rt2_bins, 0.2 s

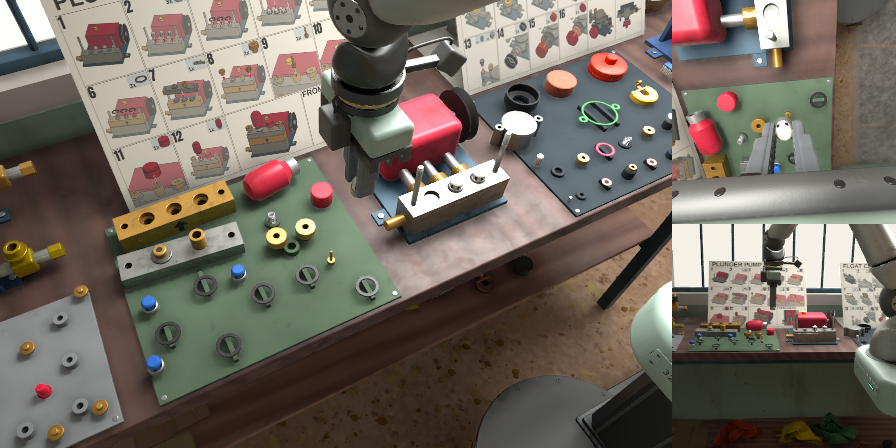R 370 -350 149, 0 0 -100, 0 100 0, 16. Camera 587 5 621, -28 -53 -80, -89 45 1

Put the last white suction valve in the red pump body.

0 96 127 143 128 128 128 222
